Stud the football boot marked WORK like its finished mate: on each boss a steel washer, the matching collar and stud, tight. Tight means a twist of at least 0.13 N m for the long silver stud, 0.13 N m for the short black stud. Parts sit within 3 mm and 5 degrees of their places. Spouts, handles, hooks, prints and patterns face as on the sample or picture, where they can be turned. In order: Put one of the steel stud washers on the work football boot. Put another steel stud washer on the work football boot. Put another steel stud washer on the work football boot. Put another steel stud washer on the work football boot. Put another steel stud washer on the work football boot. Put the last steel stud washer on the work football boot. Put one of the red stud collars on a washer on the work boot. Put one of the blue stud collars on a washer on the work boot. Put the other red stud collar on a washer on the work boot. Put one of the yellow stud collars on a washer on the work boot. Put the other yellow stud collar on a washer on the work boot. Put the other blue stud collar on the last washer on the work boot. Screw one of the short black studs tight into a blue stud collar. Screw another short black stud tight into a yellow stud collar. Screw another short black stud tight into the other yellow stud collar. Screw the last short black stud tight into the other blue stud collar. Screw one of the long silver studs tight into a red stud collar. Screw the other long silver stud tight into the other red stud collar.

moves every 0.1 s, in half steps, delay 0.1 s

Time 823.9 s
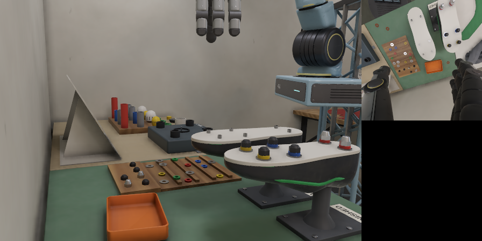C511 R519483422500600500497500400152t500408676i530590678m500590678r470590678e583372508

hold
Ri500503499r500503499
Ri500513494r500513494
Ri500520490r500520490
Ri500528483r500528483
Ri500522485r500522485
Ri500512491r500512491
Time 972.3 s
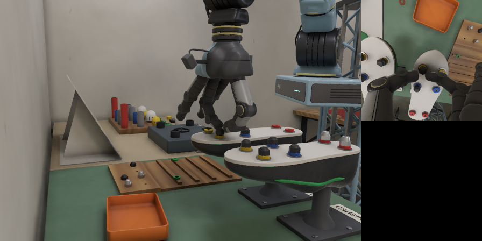C511 R524535409500600500450500586012t500482658i530624657m500517660r470624657e582388472

R455502481
R463504472
R498500480
R533498496
R542498520
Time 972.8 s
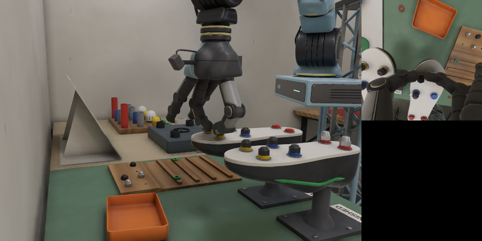C511 R518535405500600500449500586012t500481658i530624657m500516660r470625657e579392470

R534500533
R500500523
R467500504m500499500
R455500481
R461502471
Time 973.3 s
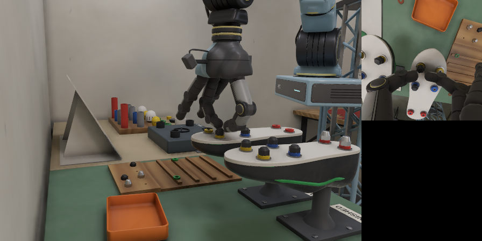C511 R521535408500600500449500586015t500478659i530624657m500516660r470625657e580390471

R498500480
R533500496e511492504
R545500519
R534500533
R500500523m500497499
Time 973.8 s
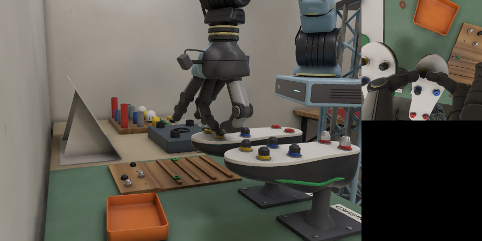C511 R522535406500600500450500586014t500481658i530624657m500519661r470625657e581390471

R467500504
R455500481
R461502471
R499502478
R533500496
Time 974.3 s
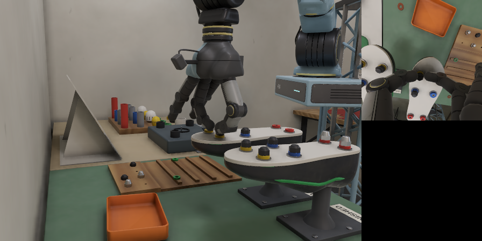C511 R517535405500600500450500586012t500480658i530624657m500516660r470625657e579392470

R545498519
R534498533m500498499
R500500523m500497499
R467500504
R455502481
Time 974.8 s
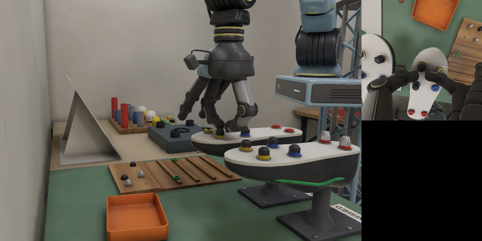C511 R524535409500600500449500586013t500481658i530624657m500517660r470625657e582388473

R461504471
R499502478
R533498496
R544498521
R534500533
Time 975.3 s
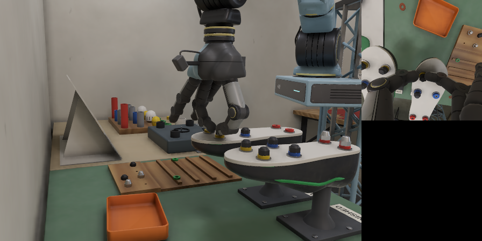C511 R521535406500600500450500586015t500481658i530624657m500520661r470625657e581390471

R500500523
R467500504
R455500481
R463502472
R499500478
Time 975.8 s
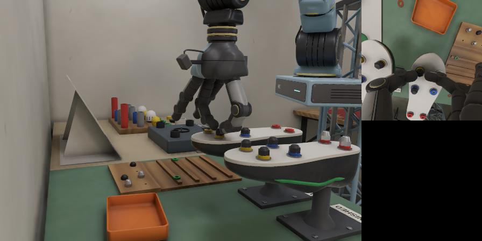C511 R520535407500600500449500586014t500479659i530624657m500516660r470625657e580390471

R533498496
R544498521
R538500534
R520502525
hold
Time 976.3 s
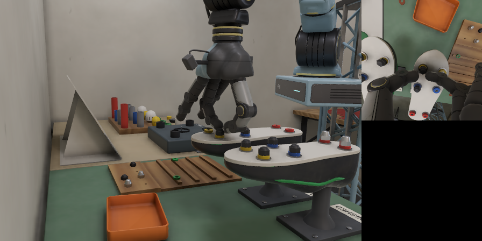C511 R525535409500600500450500586012t500481658i530624657m500517660r470625657e583388473

R499500502
hold
R497500501
R479500500
R459498495
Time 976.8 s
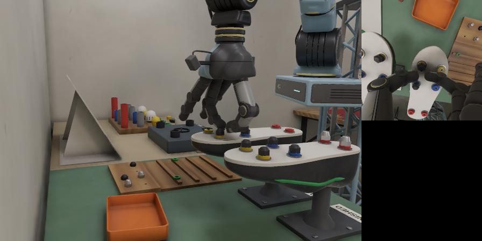C511 R524535409500600500449500586012t500481658i530624657m500516660r470625657e582388472

R456498479
R464500470
R499500478
R533498496
R544500521
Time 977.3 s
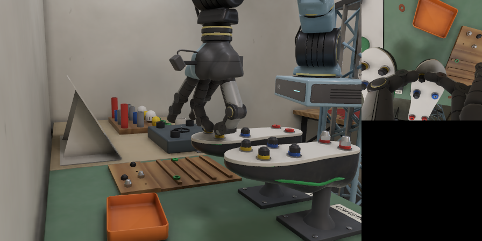C511 R520535405500600500450500586014t500481658i530624657m500519661r470625657e580391470

R536500534m500498499
R500500523m500497499
R466500506
R455502481
R463502472
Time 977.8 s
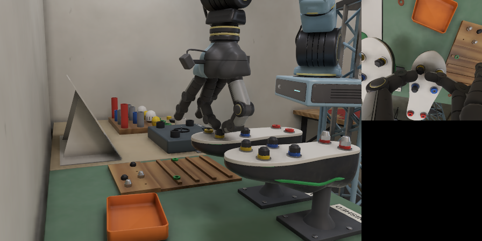C511 R520535407500600500449500586014t500479659i530624657m500516660r470625657e580390471

R499500478
R533498496
R544500521
R536500534
R500500523
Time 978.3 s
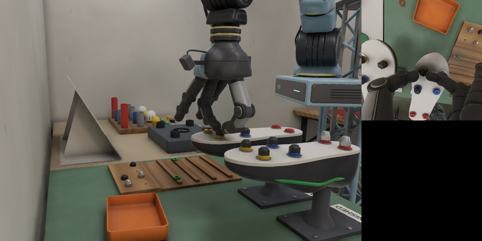C511 R523535407500600500450500586013t500481658i530624657m500518661r470625657e581390471

R467500504
R455502481
R461504471
R498500480
R533498496
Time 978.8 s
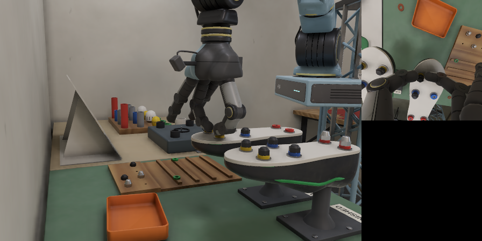C511 R517536405500600500449500586012t500481658i530624657m500516660r470625657e579392470

R544498521
R538500534
R523500525m500496498
R507500511
hold
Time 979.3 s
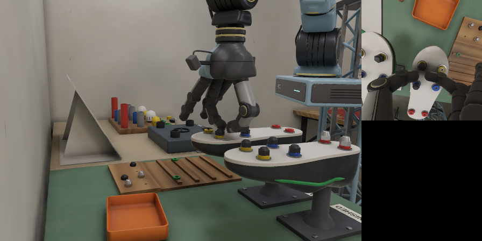C511 R525535409500600500450500586011t500482658i530624657m500516660r470625657e583388473

hold
R489500496503478502500t500499500m500501500
R480500491507454504500
R479500488508444507500
R485500489506448506500t500501500m500499500
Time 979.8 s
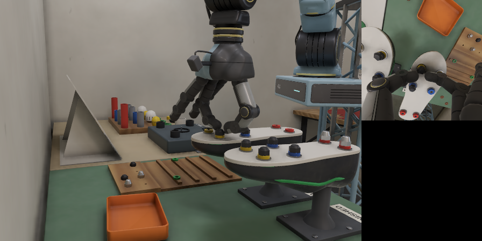C511 R522536408497600503429495570013t500481658i530624657m500517660r470625657e581390471

R492498493504468505500t500505500m500495500
R495500497
R498500499t500500499m500495500
Rt500502498m500496498
Rt500508495i500495505m500489493r500494505
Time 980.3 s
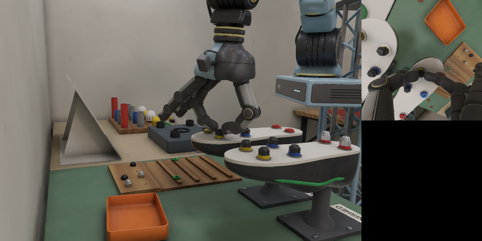C511 R521535407494600505420493559009t500481659i530624657m500514660r470625657e581390471

Rt500514492i500493506m500482488r500493506
Rt500515492i500493506m500480487r500492506
R497500501500502500500t500515491i500490508m500479486r500492506
R497500501500504500500i500493505r500492506
R497500501500506500500t500515491r500492505
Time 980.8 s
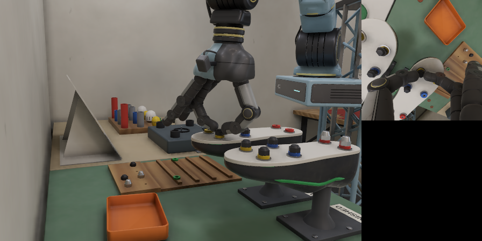C511 R521535407495600505420493560009t500482659i530611668m500514660r470614666e581390471

R497500501500508500500i500497502r500492505
R497500501500508500500r500492505
R498500499499508502500r500492505
R498500499499514502500r500492505
R498500499500520500500r500492504
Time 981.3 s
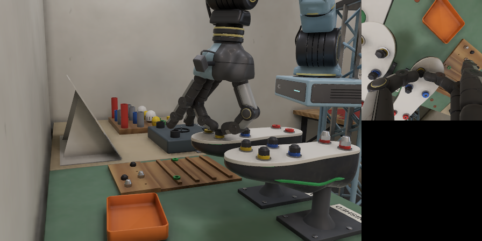C511 R521535407495600504425493566009t500482659i530606672m500514660r470601673e581390470

R497500501500526500500
R497500501500530500500
R498500499500534500500r500498501
R498500499500534500500
R498500499502534501500
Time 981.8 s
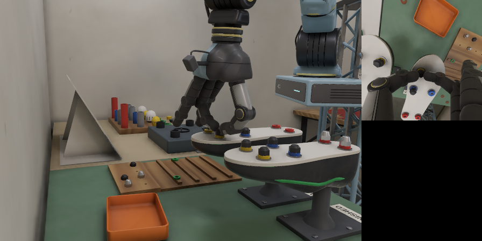C511 R521535407497600506445493583009t500482659i530606672m500514660r470595676e583391468

R498500499502534501500
R498500499500536500500
R498500499499536502500
R498500499499534502500
R498500499500534500500e501504494
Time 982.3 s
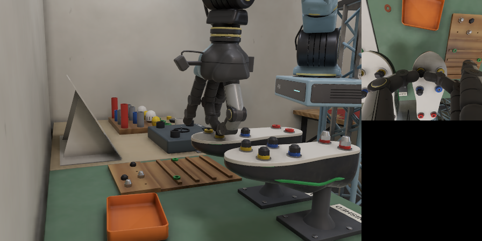C511 R521535407498600506473493596009t500482659i530606672m500514660r470595676e586392465

R498500499500534500500
R498500499500536500500
R498500499500536500500
R498500499500532500500
R498500499502522501500
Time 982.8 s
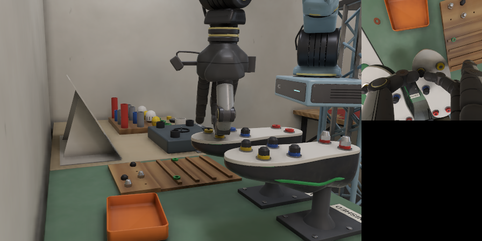C511 R521535407500600507500493600009t500482659i530606672m500514661r470595676e586393464

hold
hold
R500500500500500500500
hold
hold
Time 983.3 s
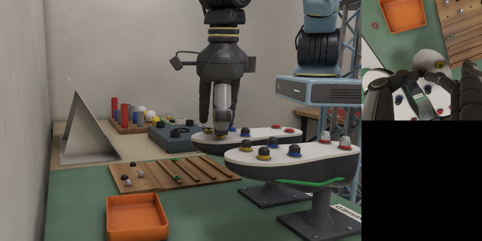C511 R521535407500600507505493600009t500482659i530606672m500515661r470595676e587393463

hold
Rt500512493i500502499m500480488
Rt500505497i500501500m500491495
Rt500499500m500499500
Rm500501500
Rt500499500
Rt500498500m500502500
Rm500502500
Ri500508494r500512494
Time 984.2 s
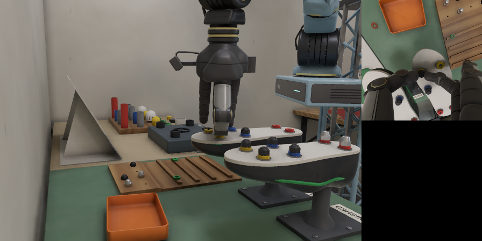C511 R521535407500600507506493600012t500481659i530606672m500516661r470595676e587393463

Ri500507495r500519490
R500488500t500500499i500513490r500518489
R497474501m500500499r500514490
R481470512r500510492
R462480526i500506495m500501500r500510492
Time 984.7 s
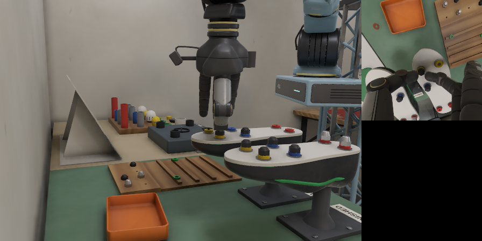C511 R520531408500600507506493600013t500480658i530614666m500517660r470618663e587392465

R439504541t500498500i500504497m500503500
R425528549i500505496
R421544553498486499500i500512490r500501499
R421548553497466501500i500509492
R420548555497454501500
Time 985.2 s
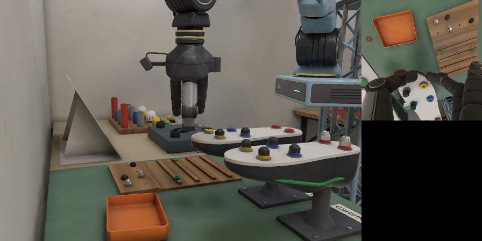C511 R501538420500600507494493600017t500479658i530621660m500519660r470624657e575396467

R422548554496450500500
R421548553496448500500i500504496
R421548553496446500500
R423548553497444501500
R423552553498444499500i500503497
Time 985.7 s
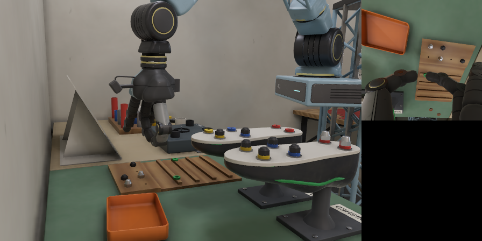C511 R483550433499600504453496588018t500478658i530621660m500520660r470625657e559402474

R428552549497444498500
R435554545497444498500
R449550535497446498500
R463544525497448498500i500503497
R478534515497450498500
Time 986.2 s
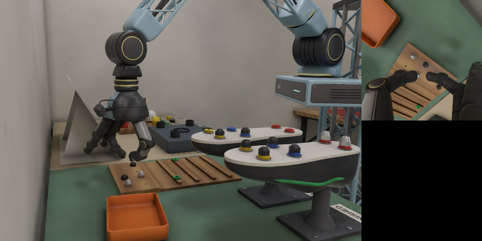C511 R465564445500600501413499550018t500478658i530620661m500520660r470625657e537414486

R489526507498454499500
R496514502497470501500i500503497
R499504502499488502500
R502498501500498500500i500503497
Ri500507494
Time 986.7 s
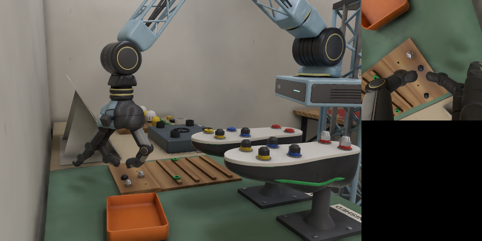C511 R464568446500600500404500528018t500478658i530618663m500520660r470625657e533417490

Ri500507494
R500502500i500508493
R500512500i500503497
R501524498
R501530498
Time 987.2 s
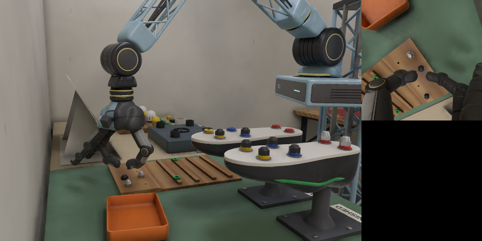C511 R464570446500600500404500529018t500478658i530625657m500520660r470625657e532418490

R502526501
R502520501
R500514500
R500508500
hold
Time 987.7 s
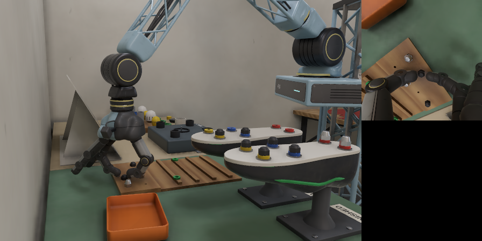C511 R464576445500600500404500529018t500478658i530625657m500520660r470625657e530422488

hold
Rt500501500m500499500
Rt500504500m500495500
Rt500505500
Rm500495500
Rt500504500m500495500
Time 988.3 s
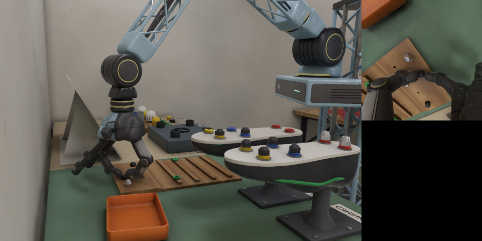C511 R464576446500600500404500529010t500482658i530625657m500516660r470625657e530422488

Rt500499500m500499499
Rt500501499i500497503m500496498r500497502
Rt500501498i500493506m500495497r500493506
Rt500503498i500493506m500494497r500493506
R500488500500494500500i500492506r500492506
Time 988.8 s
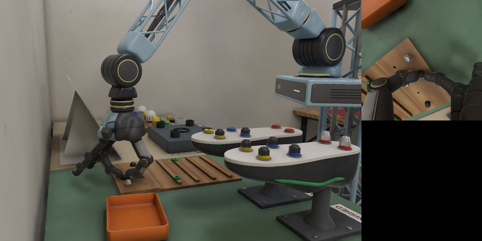C511 R464576446500600500404500529009t500482658i530619662m500514660r470619662e530422488

R501474498500488500500i500492506r500492506
R509452496500486500500i500492506m500495498r500492506
R521436491500484500500i500492505r500492505
R542424480500484500500i500493505r500493505e537442517
R559420470500482500500
